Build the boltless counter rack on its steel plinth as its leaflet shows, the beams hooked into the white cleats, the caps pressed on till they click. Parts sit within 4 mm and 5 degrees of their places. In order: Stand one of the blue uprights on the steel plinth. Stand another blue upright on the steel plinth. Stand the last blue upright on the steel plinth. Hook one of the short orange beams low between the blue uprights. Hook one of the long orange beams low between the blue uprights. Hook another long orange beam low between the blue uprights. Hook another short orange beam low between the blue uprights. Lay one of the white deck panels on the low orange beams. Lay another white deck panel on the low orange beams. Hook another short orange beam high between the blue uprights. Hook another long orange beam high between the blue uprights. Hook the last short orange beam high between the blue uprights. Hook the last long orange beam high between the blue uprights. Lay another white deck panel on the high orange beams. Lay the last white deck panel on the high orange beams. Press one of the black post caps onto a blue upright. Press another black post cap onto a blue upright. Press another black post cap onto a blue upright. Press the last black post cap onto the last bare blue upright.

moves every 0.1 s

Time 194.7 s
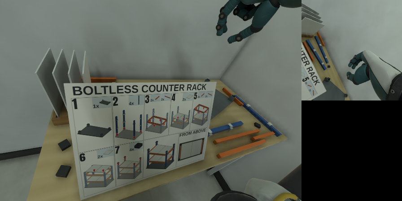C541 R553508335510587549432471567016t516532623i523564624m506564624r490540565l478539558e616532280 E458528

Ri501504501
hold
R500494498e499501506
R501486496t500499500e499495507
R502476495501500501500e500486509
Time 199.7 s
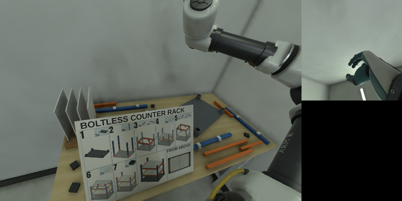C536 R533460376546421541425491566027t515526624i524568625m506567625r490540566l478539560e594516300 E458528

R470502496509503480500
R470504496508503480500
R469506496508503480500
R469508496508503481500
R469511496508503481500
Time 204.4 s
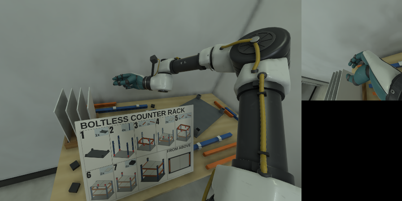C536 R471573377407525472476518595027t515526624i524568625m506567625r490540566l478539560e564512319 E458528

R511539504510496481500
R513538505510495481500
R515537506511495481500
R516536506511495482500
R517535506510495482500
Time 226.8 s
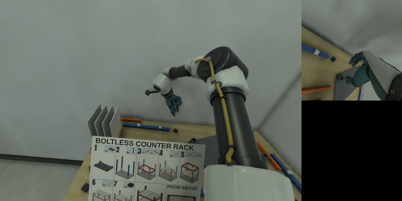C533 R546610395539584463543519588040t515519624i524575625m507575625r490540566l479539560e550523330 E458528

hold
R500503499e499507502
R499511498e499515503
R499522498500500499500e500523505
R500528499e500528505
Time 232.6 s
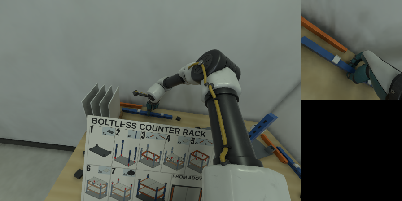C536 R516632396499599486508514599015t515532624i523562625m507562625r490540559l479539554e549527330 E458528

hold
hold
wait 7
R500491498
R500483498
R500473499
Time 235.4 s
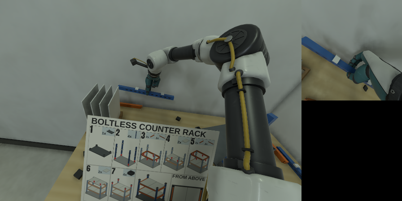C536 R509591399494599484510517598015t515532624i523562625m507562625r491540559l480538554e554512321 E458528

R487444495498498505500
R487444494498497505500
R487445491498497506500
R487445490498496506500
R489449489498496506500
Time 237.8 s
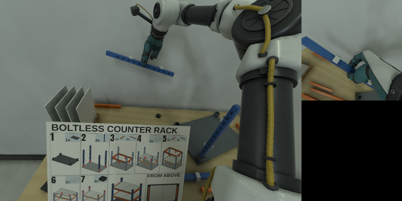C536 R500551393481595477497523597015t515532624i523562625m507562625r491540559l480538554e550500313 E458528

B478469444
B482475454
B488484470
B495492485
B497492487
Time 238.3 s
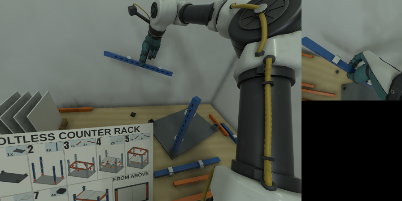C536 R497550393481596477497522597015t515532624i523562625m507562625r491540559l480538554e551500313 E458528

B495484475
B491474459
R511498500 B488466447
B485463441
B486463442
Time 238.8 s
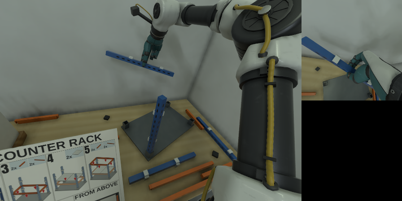C536 R499551393480595477497523597015t515532624i523562625m507562625r491540559l480538554e550500312 E458528

B488469451
B491477463
B495488480
hold
hold
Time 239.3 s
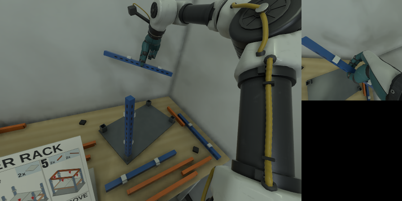C536 R497550392481595477497523597015t515532624i523562625m507562625r491540559l480538554e552500312 E458528

hold
hold
hold
hold
hold
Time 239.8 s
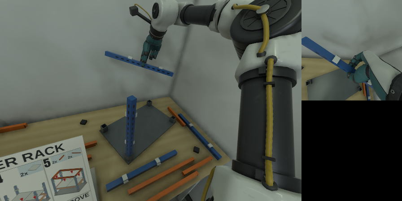C536 R499551393481595477497523597015t515532624i523562625m507562625r491540559l480538554e554500312 E458528

hold
R493505493496500502500
R486514487492499505500
R479523481488499508500
R475526477485500510500
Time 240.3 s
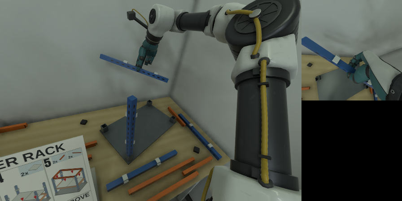C536 R493557388475591466494533594015t515532624i523562625m507562625r491540559l480538554e553501314 E458528

R473527474483501510500
R473527472482501510500
R474526472482502511500
R476524473482503511500
R478521475482504510500
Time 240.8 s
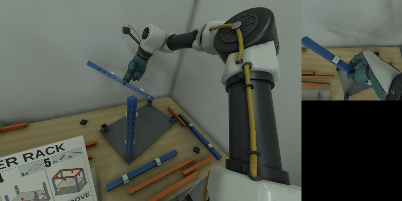C536 R480570375459572443489558581015t515533624i523562625m507562625r491540559l480538554e551506318 E458528

R479520475481504510500
R481518476481505509500
R482517477482505509500
R484516478482506508500
R485515479482507508500
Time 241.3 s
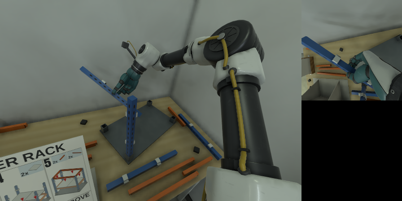C536 R470578363446545429486578560015t515533624i523563625m507562625r491540559l480538554e549511322 E458528

R486515481481508507500
R487514482482508507500
R488513484482508506500
R490513485482509506500
R491513487482510505500
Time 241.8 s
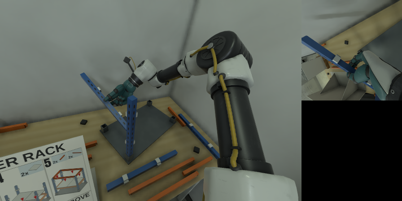C536 R463585356432516428483592536015t515533624i523563625m507562625r491540559l480538554e548516325 E458528

R492513488482510505500
R493512490482510504500
R495512491482510504500
R496510493482511503500
R498508495483511502500
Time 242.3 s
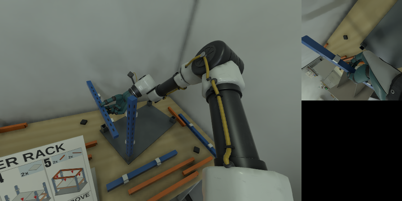C536 R460590353420491440481598510015t515533624i523563625m507562625r491540559l480538554e548522328 E458528

R499505496482510502500
R500502498482509502500
R501498500481509501500
R502495502481509501500
R504490503481507501500
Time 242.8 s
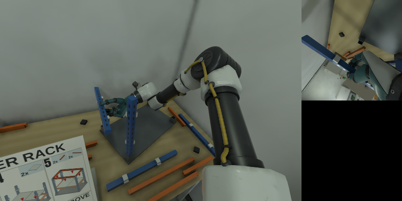C536 R460590354413473459479596483015t515533624i523563625m507562625r491540559l480538554e548525329 E458528

R505486505480506502500
R506480507480504501500
R508476507479503501500
R510472508480501500500
R512472509479501500500
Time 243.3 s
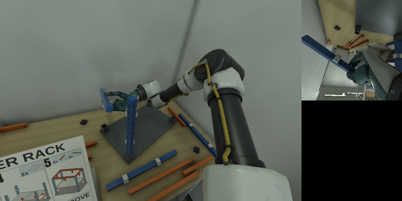C536 R464580359411461475476585453015t515533624i523563625m507562625r491540559l480538554e551527329 E458528

R513474511480501499500
R515476514480502498500
R517479519481505497500
R519482523481507496500
R520486526482509495500
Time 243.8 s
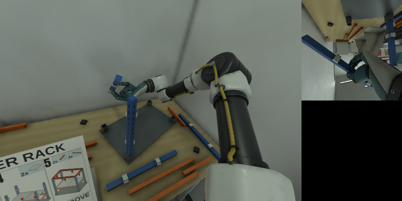C536 R472571369408461495475566429015t516533624i523563625m507562625r491540559l480538554e557528328 E458528

R521489529483510495500
R522493530484512495500
R523495531485513495500
R524497531485514495500
R525497531485514496500
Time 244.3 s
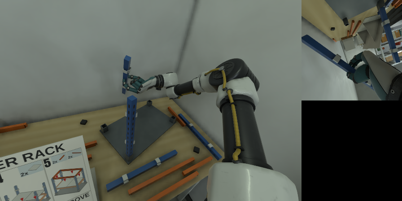C536 R482569386407471523465548420015t516533624i523563625m507562625r491540559l480538554e564531327 E458528

R526499530485515497500
R527499529485515498500
R529499528485515498500
R530498526485514499500
R531499525485514500500
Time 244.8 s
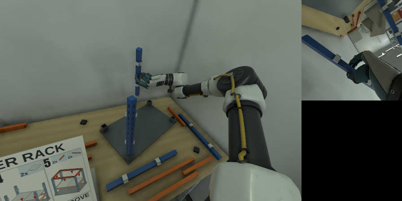C536 R497570401415484551447529420015t516533624i523563625m507562625r491540559l480538554e571535326 E458528

R531500524484514500500
R533500522484514501500
R533499521485513502500
R532500519486512503500
R528502515487511503500
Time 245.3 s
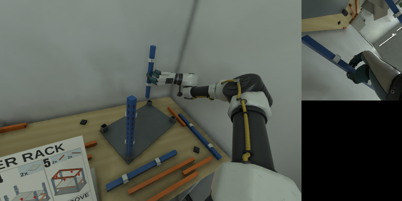C536 R512572414429497570430508429015t516533624i523563625m507562625r491540559l480538554e576538324 E458528

R520507509490508502500
R512510504495505501500
R504508500
hold
R499498497
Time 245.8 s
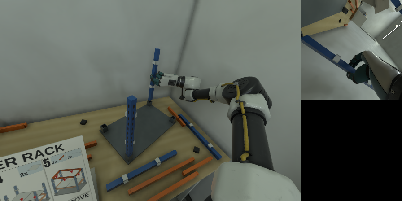C536 R517577416433501574426502433015t516533624i523563625m507562625r491540559l480538554e577541324 E458528

hold
hold
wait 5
R501496497
hold
hold
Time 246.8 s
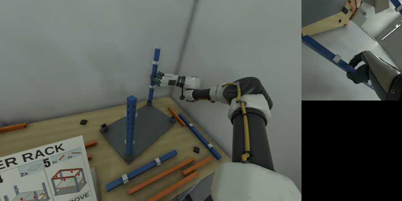C536 R517576416433501574426502433015t516533624i523563625m507562625r491540559l480538554e578541324 E458528

hold
R500502498501499500500
R500505499502497501500
R499505499502497501500
hold
R500497498501500500500
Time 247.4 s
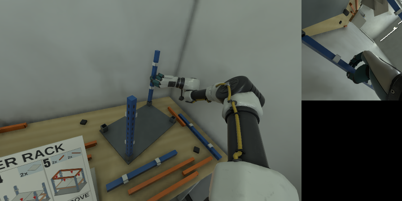C536 R517579416431499572428502431015t516533624i523563625m507562625r491540559l480538554e574542326 E458528

hold
hold
hold
R500501498
R500503498
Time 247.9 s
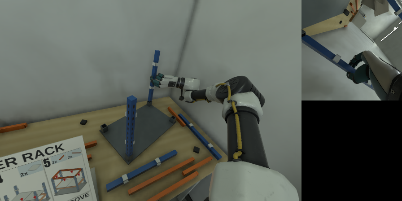C536 R517579417431499572428503431015t516533624i523563625m507562625r491540559l480538554e574542326 E458528

R500504497
R500503497
hold
R500499497
hold
hold
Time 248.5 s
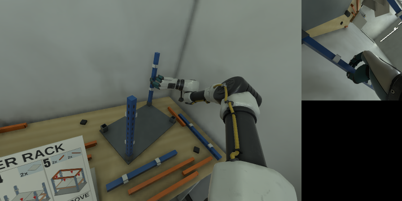C536 R517581416431499572428503431015t516533624i523563625m507562625r491540559l480538554e573543327 E458528

hold
R500505497500501500500
R499513497
R499518497
R499516497
R500509497
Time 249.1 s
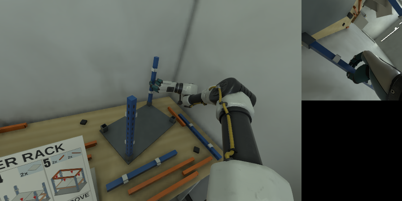C536 R517588416431499573427503431015t516533624i523563625m507562625r491540559l480538554e570545328 E458528

R500502497
hold
hold
hold
R500499498t501511497i499495499m500495498l499500500
Rt501500500i500499500m500499500l500500501
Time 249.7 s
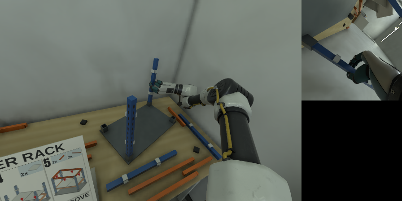C536 R517589416431499573427503431015t515533624i523563625m507562625r491540559l480538554e569545329 E458528

Rt500498500i500502500m500502500l501500500
Rt500496500i500504500m500504500l501500500
Rt500490500i500511500m500511500r500500502l500500501
Rt500488500i500511500m500511500l500500502
Rt500492500i500506500m499507500r500501504
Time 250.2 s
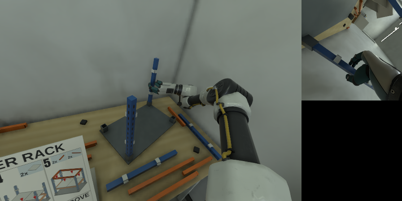C536 R517589416431499573427503431035t515523624i523573626m507572626r491540560l479538555e569545329 E458528

Rr500501504l500500502
hold
Rl500500502
R505497493r499500502
R513497484
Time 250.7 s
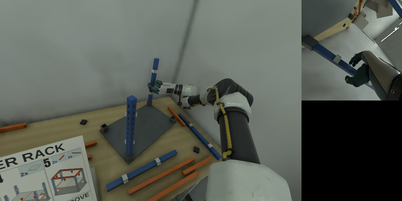C536 R517589416431499573427503431040t515519624i523574625m506575626r490541564l479538558e570545328 E458528

R513497475501498499500l500501501
R503498469501492497500
R490499466501487494500
R482501465501483492500
R481501465501482491500
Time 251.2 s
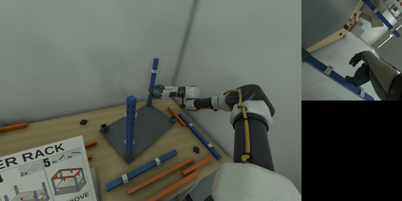C536 R517590403422503563438508422040t515519624i523574625m506575626r490541566l478539559e582545322 E458528

R482502465502481490500
R485503465502482490500
R488505465502482490500
R491506465502482489500
R493506465502482489500
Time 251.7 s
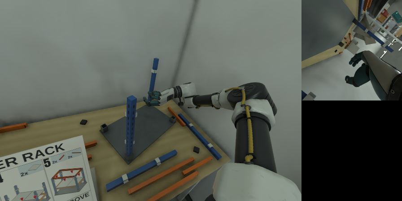C536 R509594386409516538466519408040t515519624i523574625m506575626r490541566l478539559e582543322 E458528

R496507466502483488500
R499508467502483488500
R502508470502484488500
R503508473502486489500
R504507478502488490500
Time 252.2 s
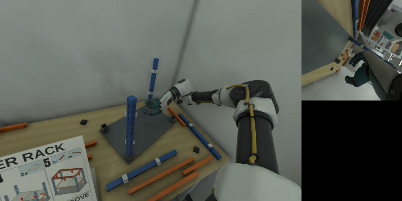C536 R509599371406533514495527404040t515519624i523574625m506575626r490541566l478539559e582541322 E458528

R505505483502491492500
R504502489501494494500
R502500494
hold
hold
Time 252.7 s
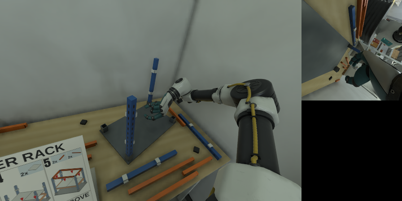C536 R510601366409540506506528404040t515519624i523574625m506575626r490541566l478539559e582540321 E458528

hold
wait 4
R500497499
R500493498e497495501
R500488498501500500500e497488501
R500482498e496481500
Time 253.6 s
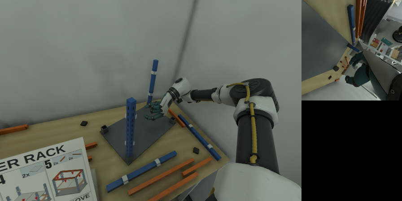C536 R509601367409540506506529404040t515519624i523574625m506575626r490541566l478539559e581541322 E458528

R500478498e494476501
R500474498e493473500
R500471498e495472500
R500472498e495473500
R501475498500500501500e495475500
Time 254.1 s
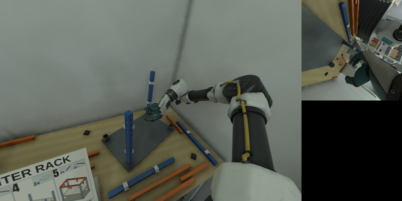C534 R505601372409540506507529404040t515519624i523574625m506575626r490541566l478539559e574540327 E458528

R500475498e494474500
R500474498e494474500
R500476498e494474500
R500477498e494475500
R500476498e494475500
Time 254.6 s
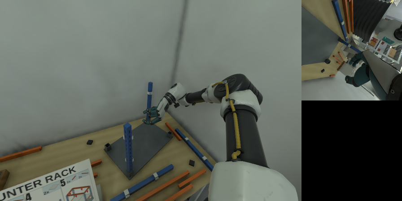C532 R500603376408539505507529404040t515519624i523574625m506575626r490541566l478539559e568541331 E458528

R500474498e495475500
R500475498e495476500
R500475498e495476500
R500474498e495476500
R500474499e495476500
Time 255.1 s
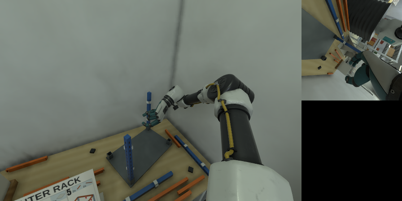C530 R497604380408539505507529404040t515519624i523574625m506575626r490541566l478539559e562541334 E458528

R500475498e495477500
R500475498e496477500
R499474498e496476500
R499474498500500499500e496476500
R500475498e496478500
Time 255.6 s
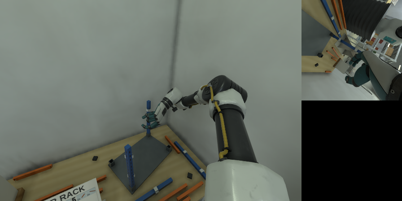C529 R494605382408540505507528404040t515519624i523574625m506575626r490541566l478539559e558541337 E458528

R500476498e497479500
R500477498e497480500
R500478498e497480501
R500476499e497479501
R500476499e497478501
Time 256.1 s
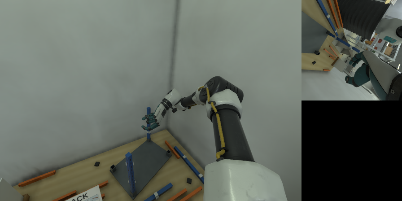C528 R493606384408540505507528404040t515519624i523574625m506575626r490541566l478539559e556542338 E458528

R499475498e497478501
R499476498e498479501
R500479498e498481501
R500484498e497484502
R500489498e497490502
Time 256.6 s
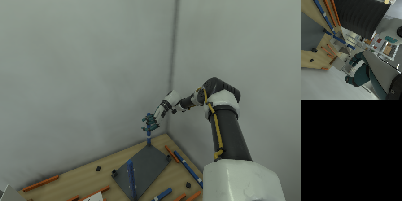C528 R492608385408540505507528404040t515519624i523574625m506575626r490541566l478539559e554542339 E458528

R500494498
hold
hold
hold
hold
hold
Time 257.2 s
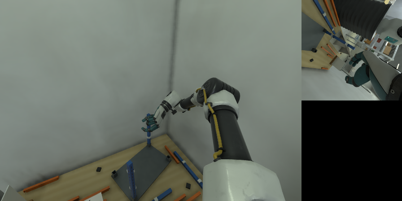C528 R492608385408540505507528404040t515519624i523574625m506575626r490541566l478539559e554542339 E458528

R502499502500504499500t500505500i500495500m500494500
R506502506499509498500
R510505510498514497500t500505500i500495500m500494500
R513507512497516496500t500503499m500498499
R514508513497518496500t501512498i500494499m500494498r500500498l501500498
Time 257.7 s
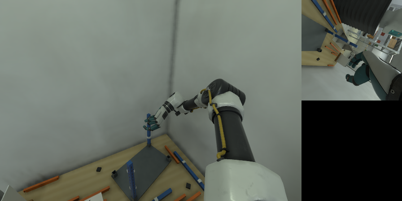C528 R495611389412544518493526404028t515525624i523568626m506568625r490541566l478539559e558543338 E458528

R515508513496519496500t500503499i500498499m500498499r500499500l501500500
R515508513496520497500t500507499i500496499m500496499r500500498l500500499
R515508513495520497500t499495501i501503500m500503501r500500501l500500501
R515508512495519498500r500500501l500500501
R515509511494519498500i500503501
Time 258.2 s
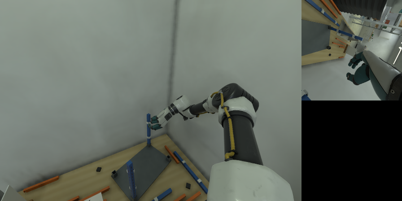C528 R503616397424550541464520409023t515528624i524567625m506567625r490540565l479539559e567546335 E458528

R515509510494520498500
R515509509493520499500
R515509508493519500500
R515509508493519500500
R515509507493519500500
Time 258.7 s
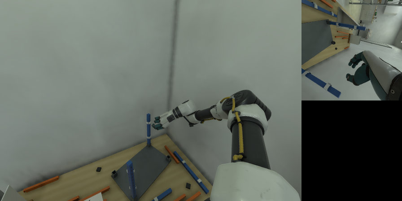C528 R511622403440557556437510423026t515526624i523568625m506568625r490540566l479539559e574550331 E458528

R515510506493519500500
R515510505492518501500
R514510505492518501500
R514510504492518502500
R513510503492519502500
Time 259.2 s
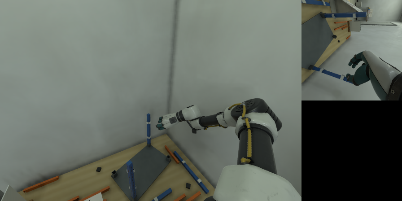C528 R519628407458564564417500445026t515526624i523568625m506568625r490540566l479539559e581555327 E458528

R513511501491519502500
R512510501491518503500
R511510500492516503500
R510508500493515503500
R508507499494512502500
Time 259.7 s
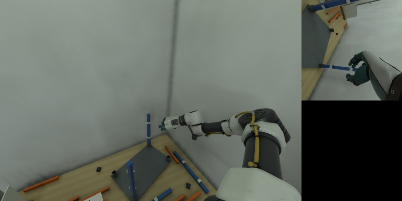C528 R525635409474572564405490472026t515526624i523568625m506568625r490540566l479539559e586562322 E458528

R505504498495509502500
hold
hold
hold
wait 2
R500497497
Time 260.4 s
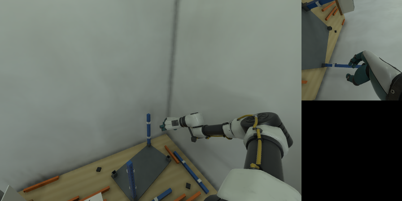C528 R527636409477574563403487480026t515526624i523568625m506568625r490540566l479539559e587563321 E458528

hold
hold
hold
R500498498500501500500
R503500499498504500500
R508505500495510501500
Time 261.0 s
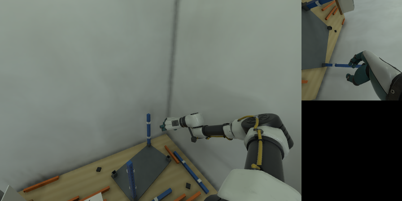C528 R527637409478575563403487481026t515526624i523568625m506568625r490540566l479539559e588564321 E458528

R513510501492518503500
R518515501489525505500
R522520500486531507500
R524524498484535509500
R524526496483538511500
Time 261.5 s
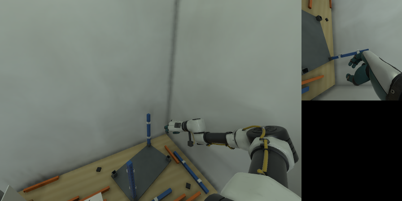C528 R537646410495585552406479526026t515526624i523568625m506568625r490540566l479539559e591573315 E458528

R522527493484538511500
R519526491485536511500
R515523489487532510500
R511519489489527509500
R507514490492520507500
